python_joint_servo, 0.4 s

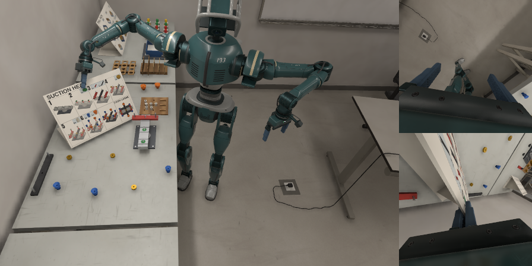R joints 77 118 -88 96 -54 48 0, 327 -618 1106, 66 13 -74, 42 76 50, 3. L joints 65 106 -65 134 -84 86 -100, 262 402 1090, 0 0 -100, 77 -64 0, 110. Torso joints 505. Base. Camera 1216 276 1970, -67 -17 -72, -32 94 7
right.servo_j([1.336, 2.061, -1.527, 1.668, -0.944, 0.831, 0.002])
right.gripper.move(0.003)
left.servo_j([1.126, 1.856, -1.126, 2.345, -1.475, 1.494, -1.754])
left.gripper.move(0.110)
torso.move(0.505)
base.move(0.000, 0.000, 0.000)

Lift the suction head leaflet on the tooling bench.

right.servo_j([1.338, 2.062, -1.534, 1.667, -0.937, 0.828, -0.004])
right.gripper.move(0.000)
left.servo_j([1.127, 1.857, -1.127, 2.345, -1.475, 1.493, -1.755])
